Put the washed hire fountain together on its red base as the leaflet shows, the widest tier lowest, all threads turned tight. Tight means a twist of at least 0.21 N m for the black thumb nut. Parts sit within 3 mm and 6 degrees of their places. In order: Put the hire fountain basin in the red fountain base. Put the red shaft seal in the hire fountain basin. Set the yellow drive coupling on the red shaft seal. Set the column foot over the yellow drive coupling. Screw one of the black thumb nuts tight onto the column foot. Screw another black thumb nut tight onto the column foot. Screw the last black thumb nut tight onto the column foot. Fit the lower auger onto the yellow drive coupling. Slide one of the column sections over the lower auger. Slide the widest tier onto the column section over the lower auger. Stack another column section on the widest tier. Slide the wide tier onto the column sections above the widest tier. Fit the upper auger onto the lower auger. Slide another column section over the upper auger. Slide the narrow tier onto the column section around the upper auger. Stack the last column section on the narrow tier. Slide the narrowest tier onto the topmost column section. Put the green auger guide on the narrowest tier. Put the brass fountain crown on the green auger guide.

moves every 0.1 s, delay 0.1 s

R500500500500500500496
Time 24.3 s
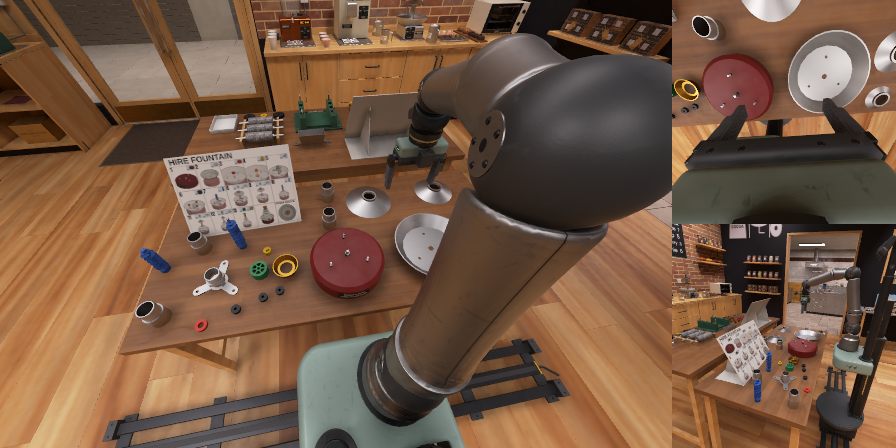C551 R548602367500600500599500516110e534521281

R504503500500500501500
R511507501499499502490
R521514503498499505500
R530521505498498507489
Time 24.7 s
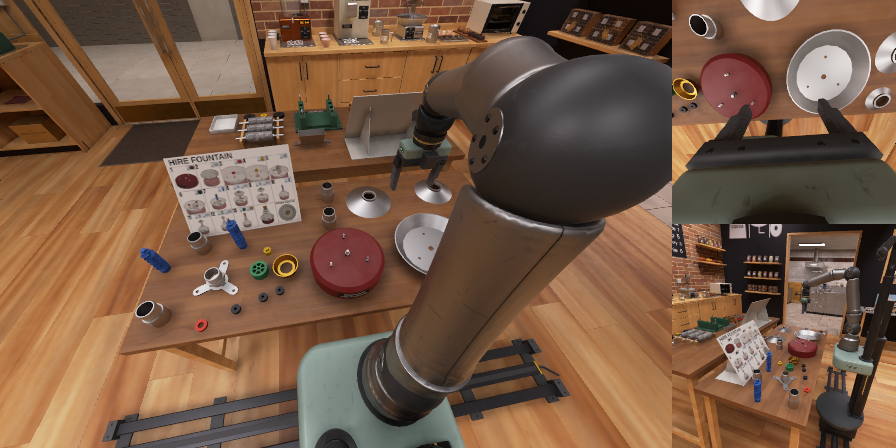C551 R551604368498600499599503517096e535521282

R538525506498498508500
R541527506497498509490
R542528506497498509500
R542528506497498509489
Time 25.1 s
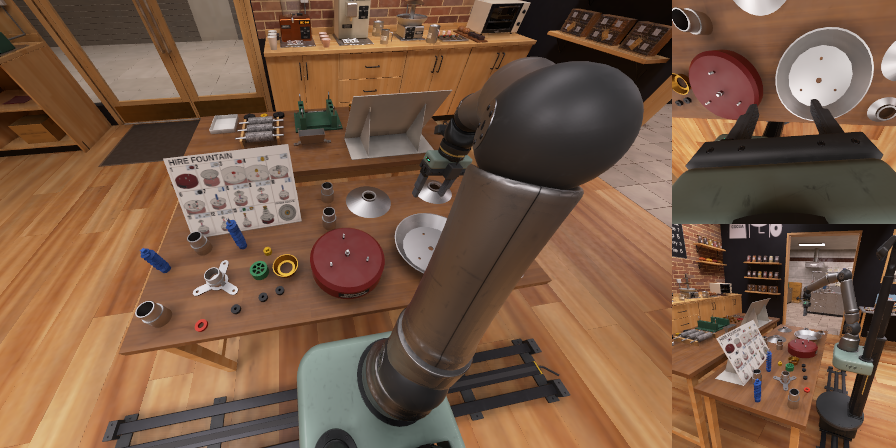C551 R568616370485599494597516519075e542525294

R542528506498498510500
R543528506498497510489
R543528505498497509500
R542528506498498509489
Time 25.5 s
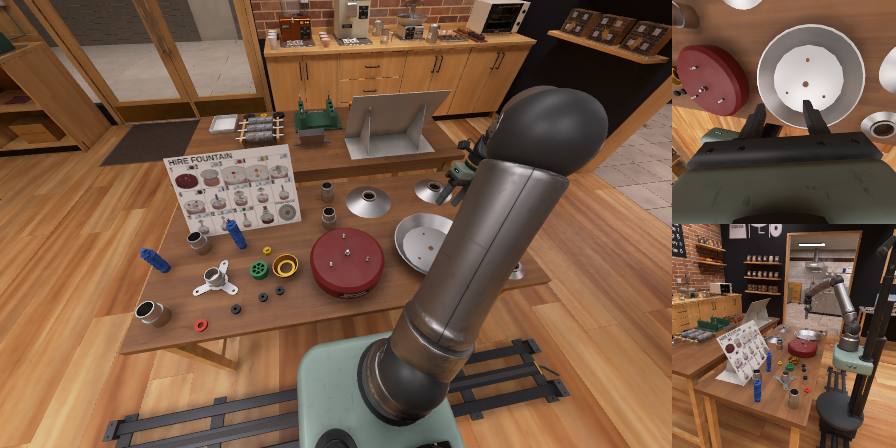C551 R587628373470595490592531523053e556535308

R542528506498498509500
R542528506498498509489
R542528506497498510500
R542528506498498510490
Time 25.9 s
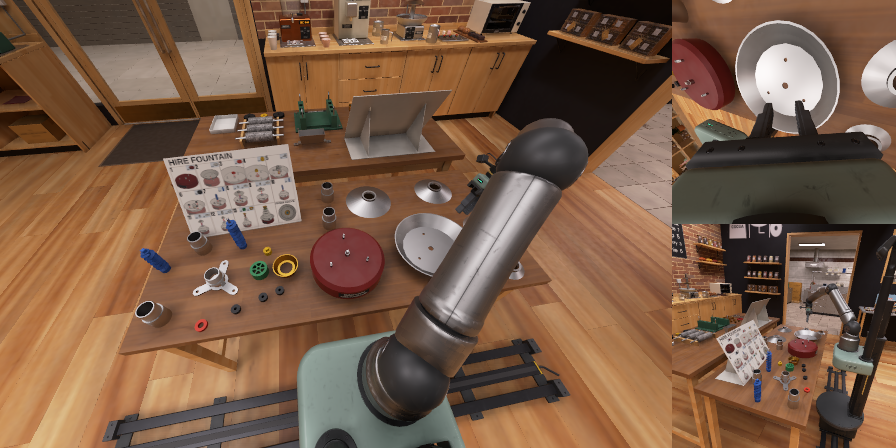C551 R605640376457589485586545524031e573551319

R541527506498498509500
R539524506498498508494
R533522506499499507500
R525519504499499506495
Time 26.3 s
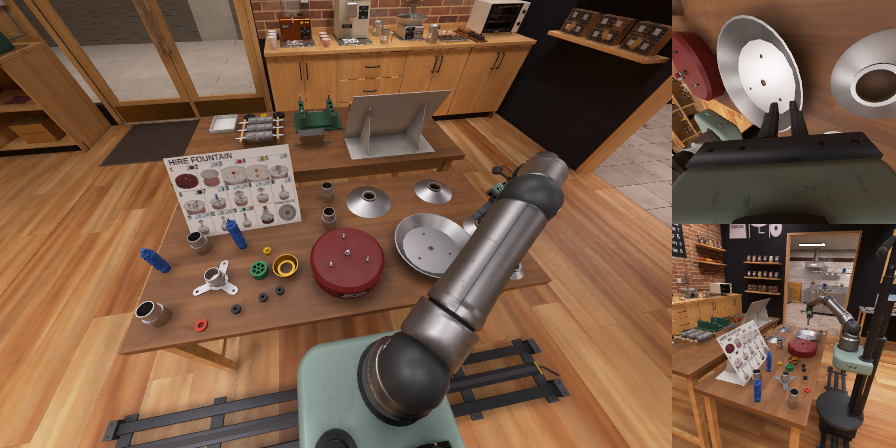C551 R623651378446582480578557525015e591577327

R510518500499499505500
R496520497500499505500
R489516496500499503500
R490513497500500501500
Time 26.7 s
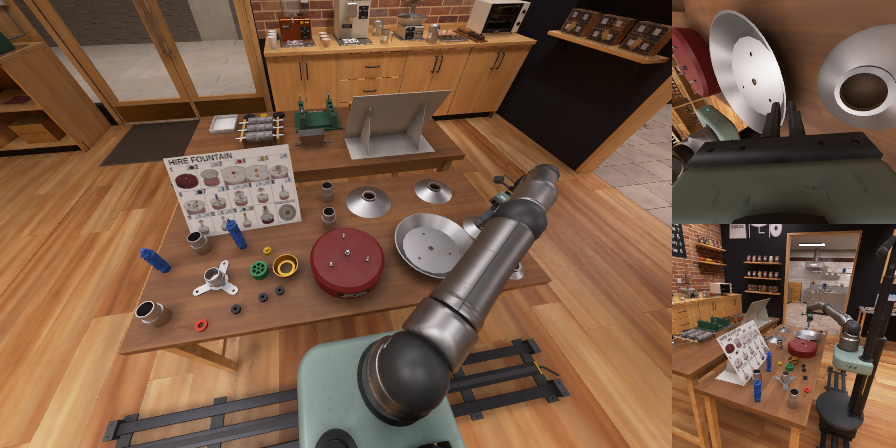C551 R625660378440577479573564525010e598595328

R493508498
hold
hold
hold
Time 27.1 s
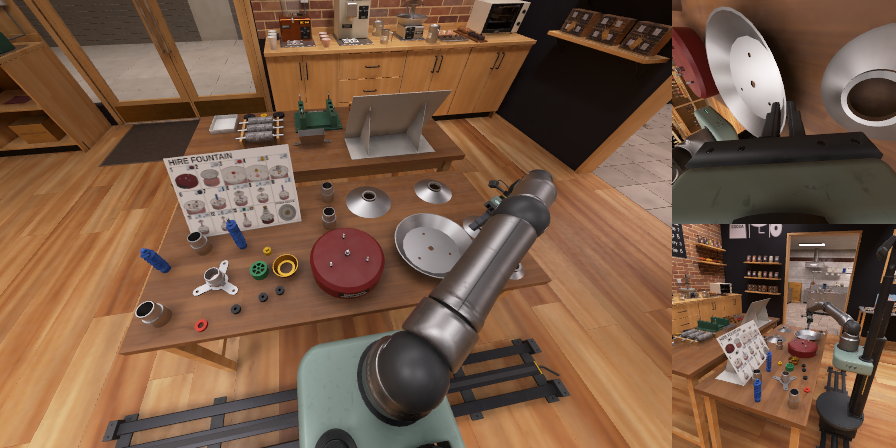C551 R623663377440577479573564525010e597592328

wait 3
R496505499
R492510498
R488514497
R486517495
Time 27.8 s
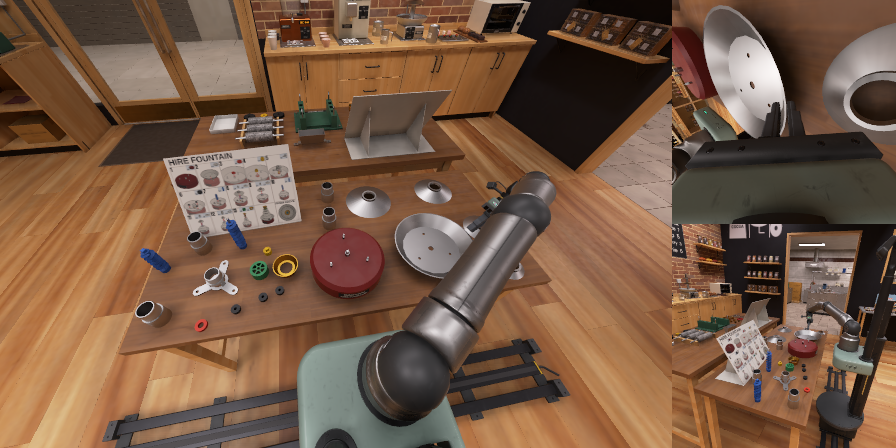C551 R621665376439577479573564525010e596591328

R486518495
R487517495
R489514496
R492510497
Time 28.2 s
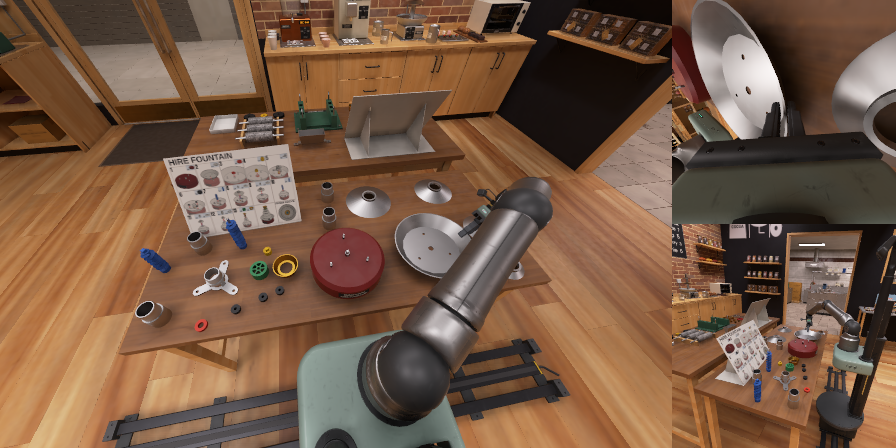C551 R615672374439577479573564525010e594587328

R496505499
hold
hold
R500500500500500500490
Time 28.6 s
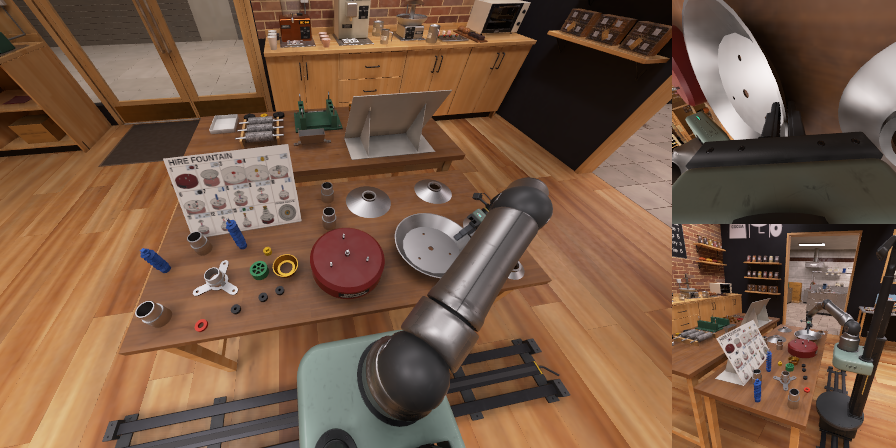C551 R613675374440577479573564525010e594586329

hold
hold
hold
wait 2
R500493500
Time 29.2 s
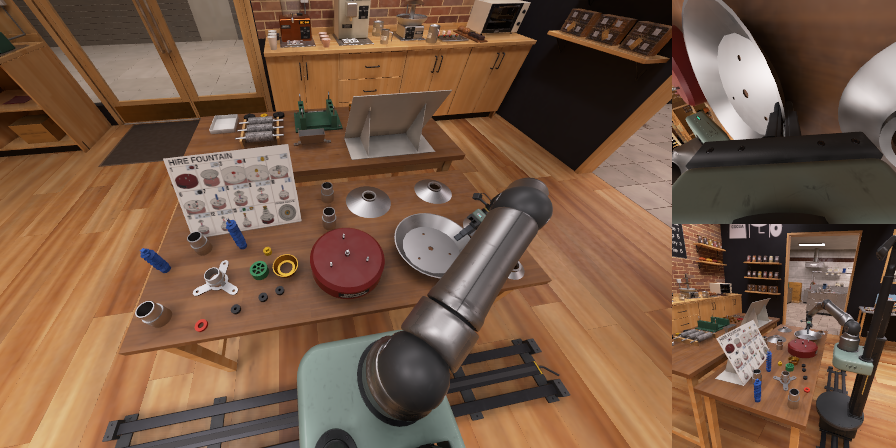C551 R613675374439577479573564525003e594586329

R500487500
R500482500
R500481500
R500481500498500504500
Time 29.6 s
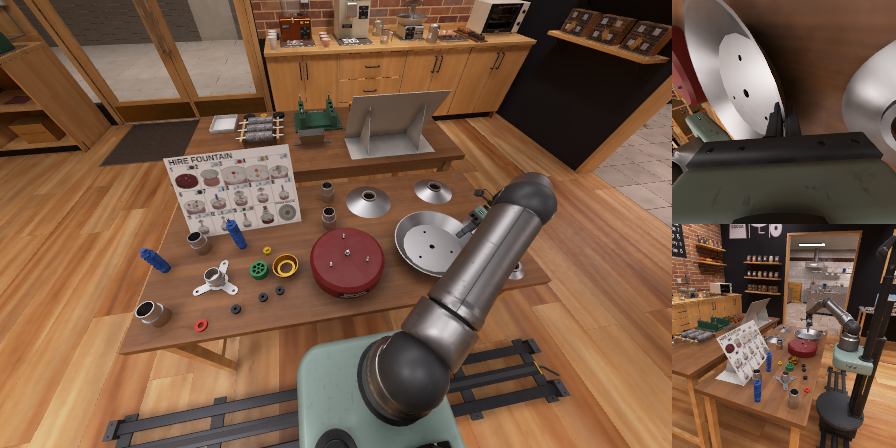C551 R613670374441578480574562526003e593582328

R500485499
R500492500
R499496500
hold
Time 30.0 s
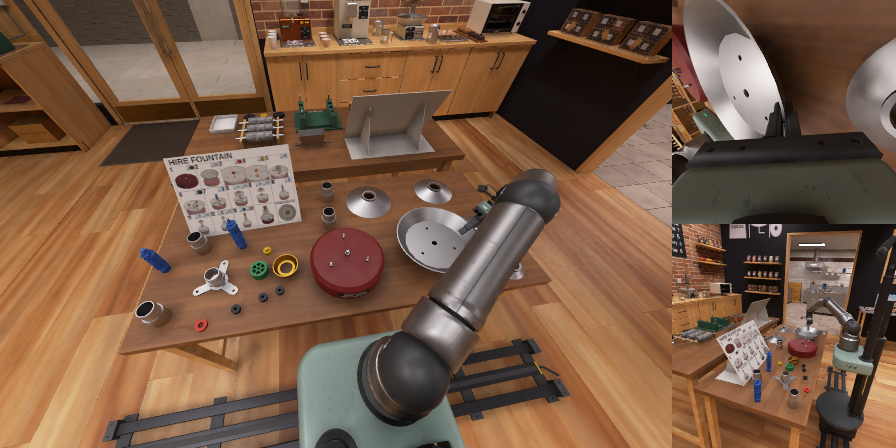C551 R613666374440578479573563525003e592580327

R499498499499500503500
R500498499499500504500
hold
hold
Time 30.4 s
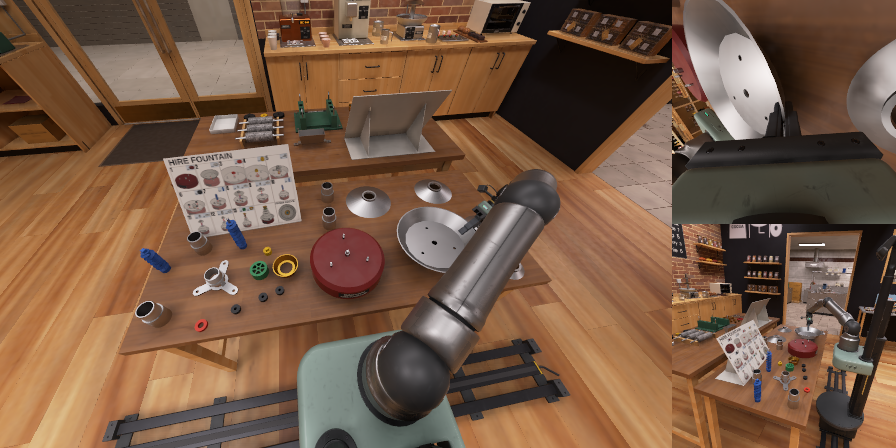C551 R613666374439577479573564525003e593581327

hold
hold
R498498499
hold
hold
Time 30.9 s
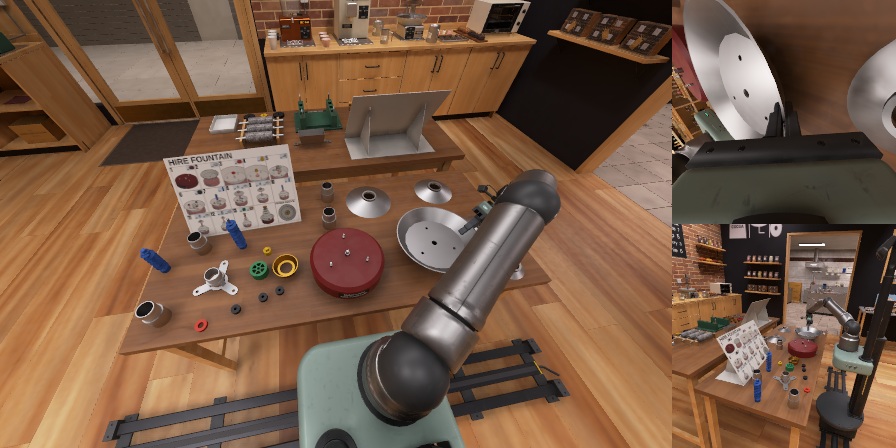C551 R613666373439577479573564525003e593581327

hold
R494492498
R487485497
R478477495
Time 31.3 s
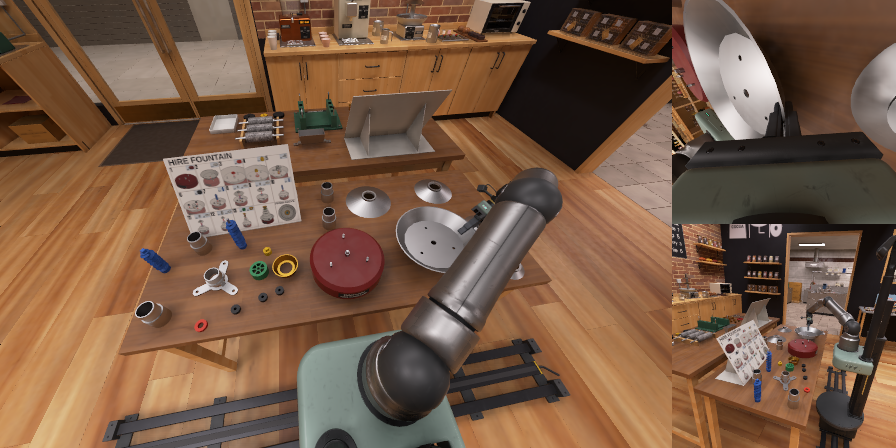C551 R611664373440577479573564525003e592579327

R472473494
R468471493
R466473492
R464475492
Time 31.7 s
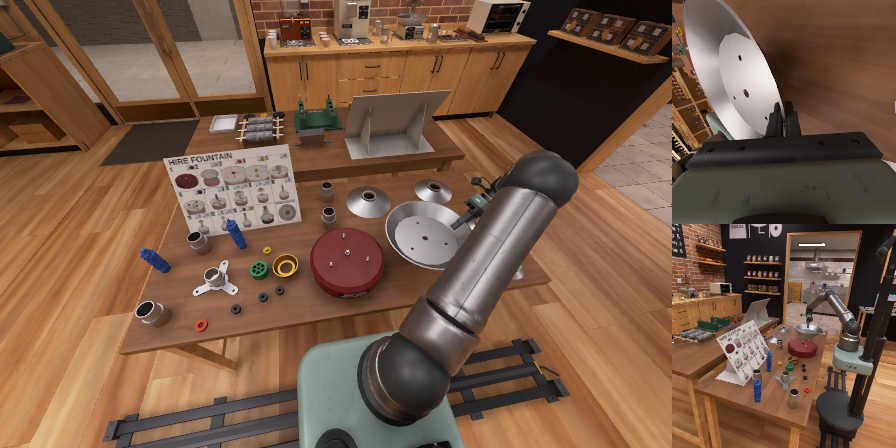C551 R599653370440577479573564525003e585565324

R463477492
R462480491
R461482491
R460485491
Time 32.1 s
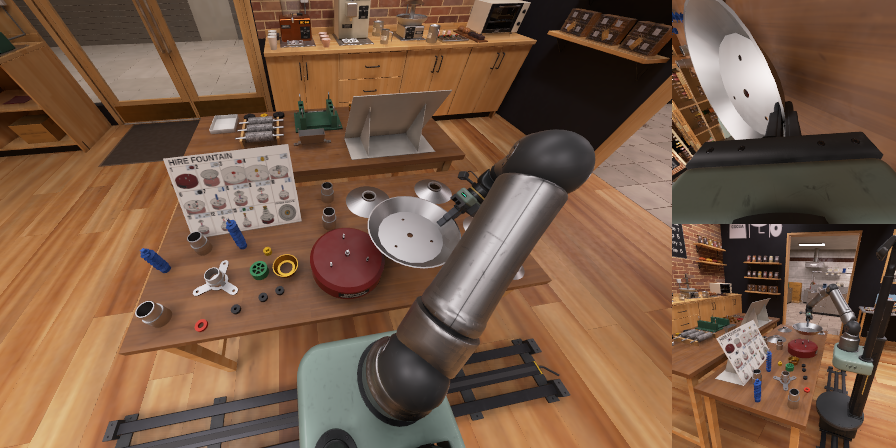C551 R583645367440577479573564525003e575551318

R460487492
R459490491
R459493491
R458495491
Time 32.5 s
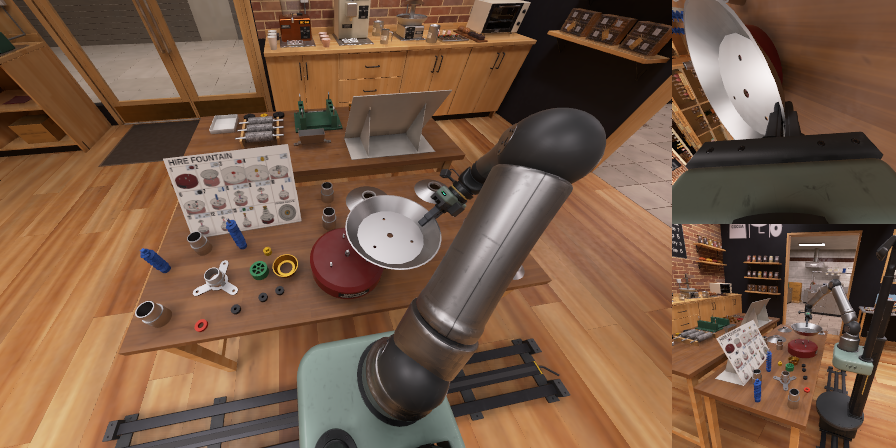C551 R565641363440577479573564525003e566541313

R458495491
R459495490
R460495491
R462496492499499503500
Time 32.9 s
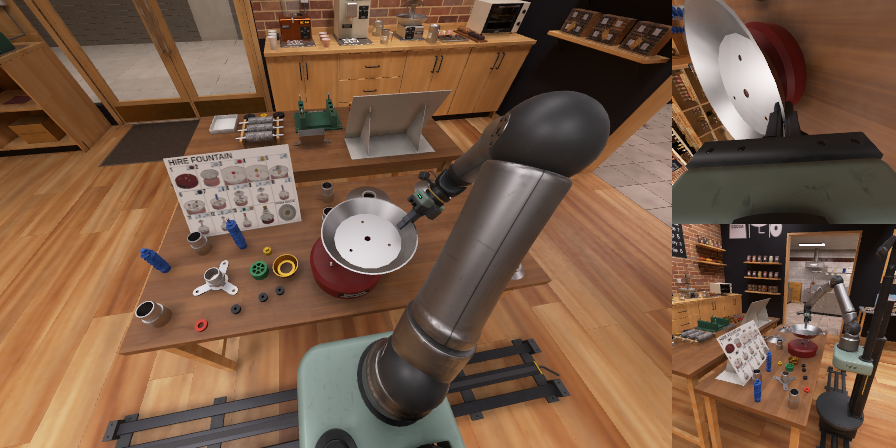C551 R547640359440577479573564525003e558535308

R467497492
R478503494
R488510497
R495513499
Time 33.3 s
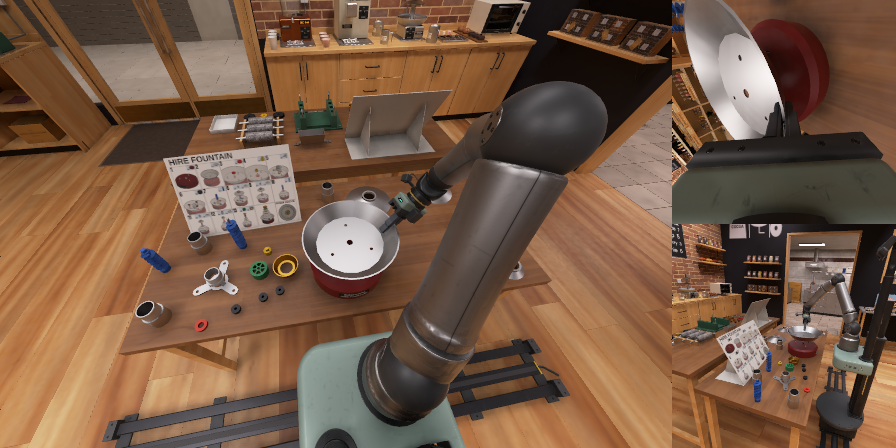C551 R534641356440577479573564525003e552532306

R498511500
R500506500
hold
R500497499499500503500
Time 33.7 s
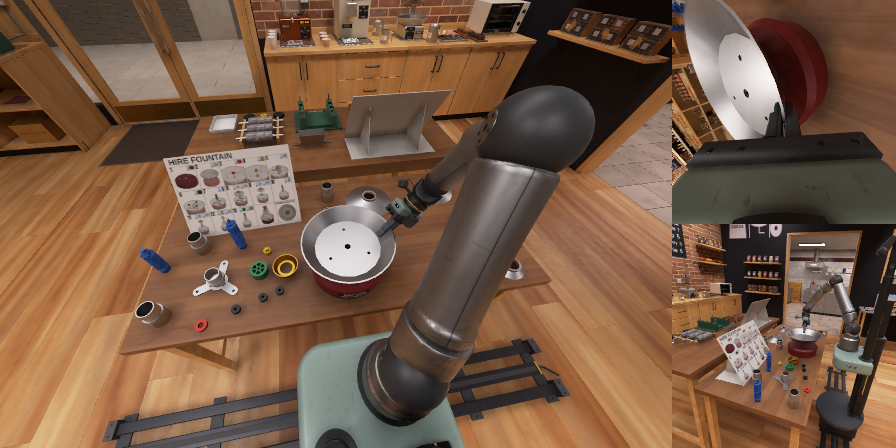C551 R533646356440577479573564525003e553534309

hold
R500498500
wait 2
R500503500
R501507501
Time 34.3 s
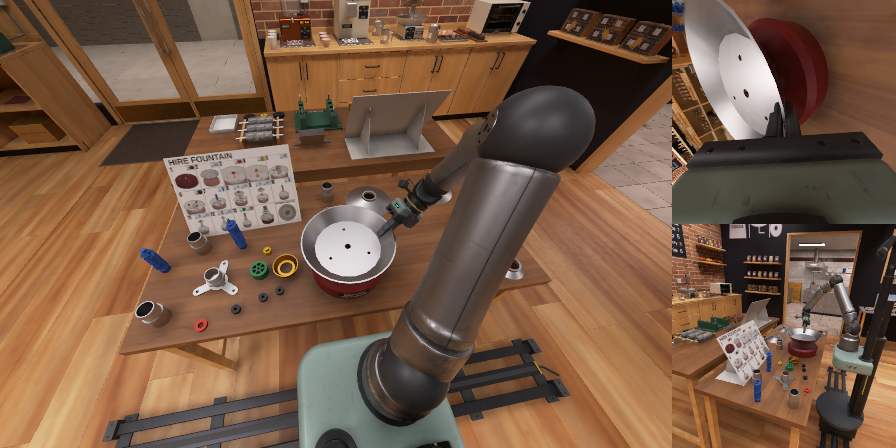C551 R534645356439577479572564525003e553534309

R501509501
R500509500
R500507499
R500506499
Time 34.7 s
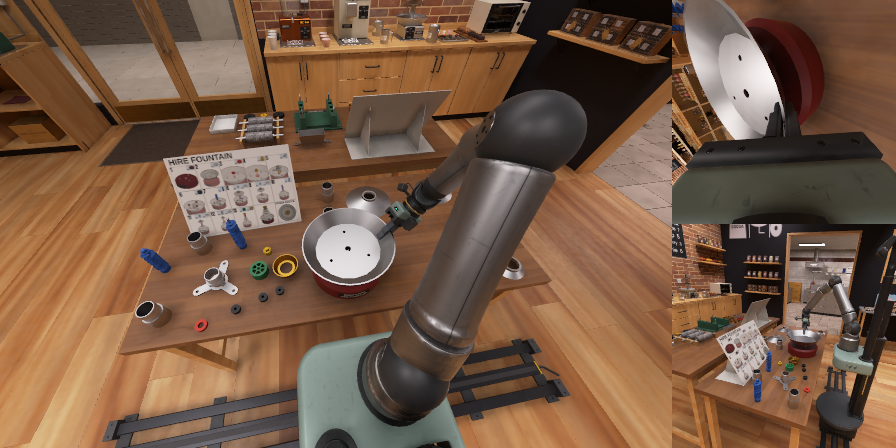C551 R534650356439577479572564525003e555536312

R500506500
R500505500
R500502500
hold
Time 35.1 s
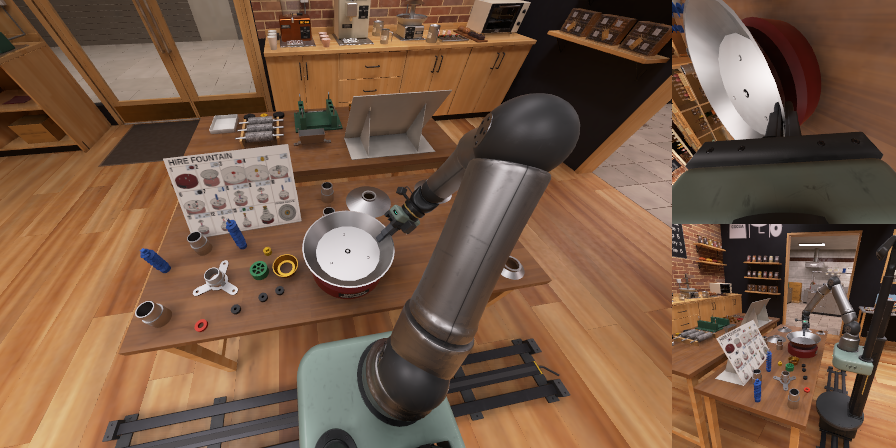C551 R534653356439577479572564525003e556538313

hold
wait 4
R499500499
R499501499498500503500
R500503500
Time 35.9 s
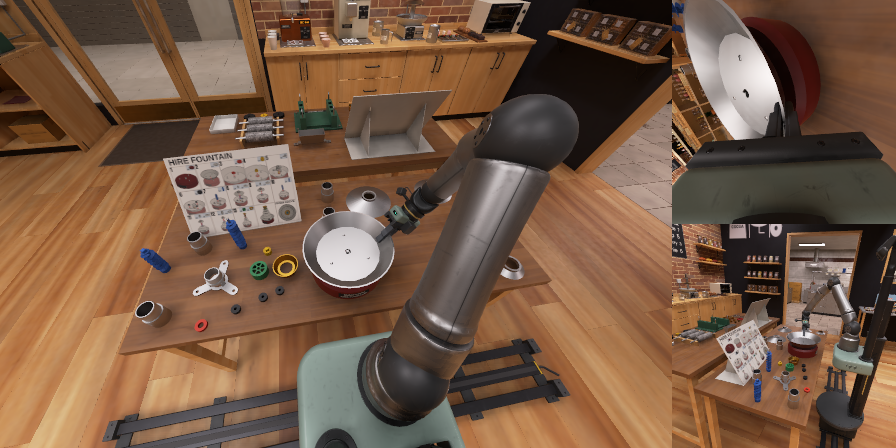C551 R534654356439577479572564525003e556538314

R500504500
R500503500499500503500
R500503500
R500503500
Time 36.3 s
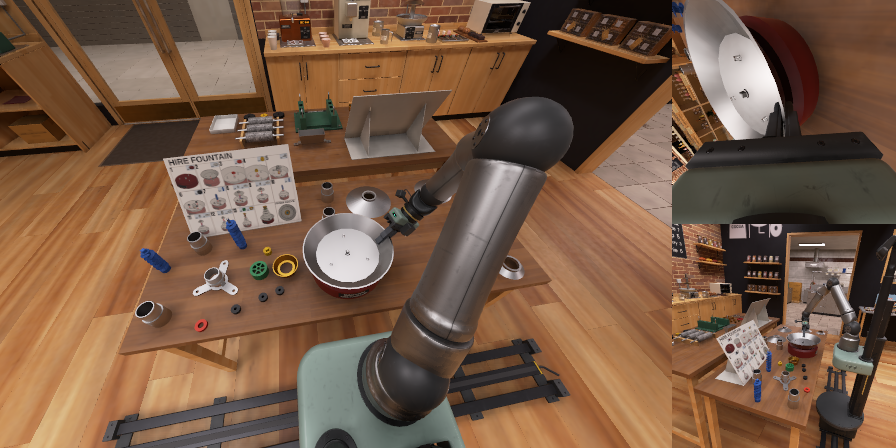C551 R534656356439576478572565525003e557540316

R500503499
hold
R500499500
hold
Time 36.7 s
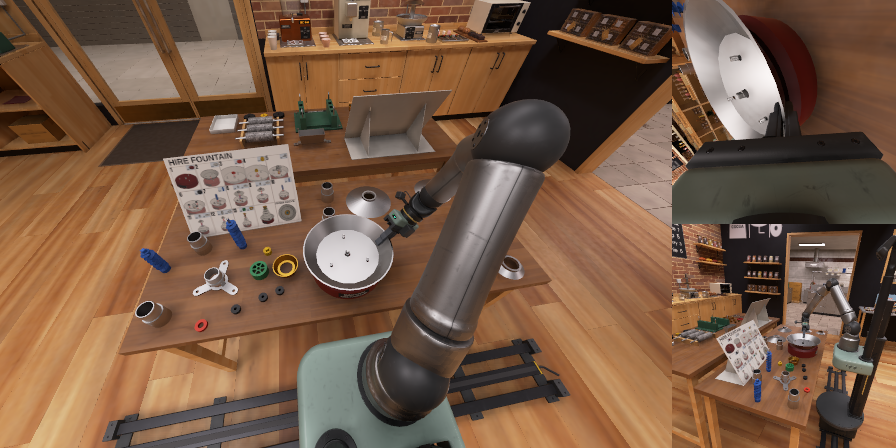C551 R534658356438576478571565525003e558541317

hold
R499500500500500500511
hold
hold
hold
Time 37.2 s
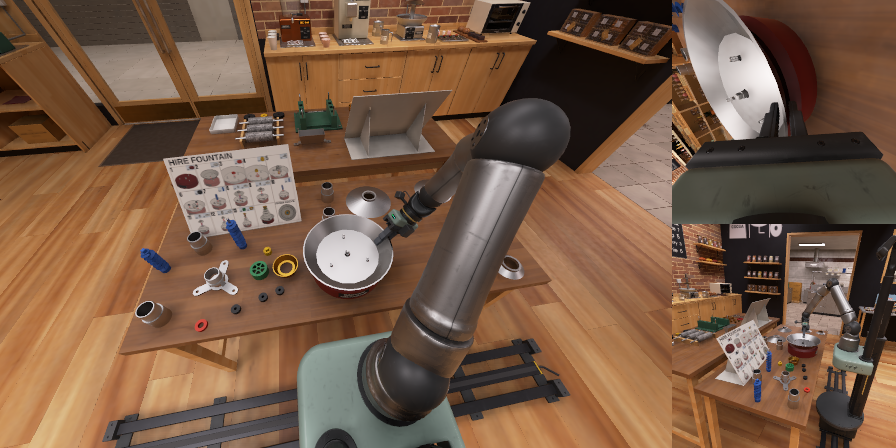C551 R534658357439576478572564525014e557540316

R500500499
hold
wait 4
R501500501
hold
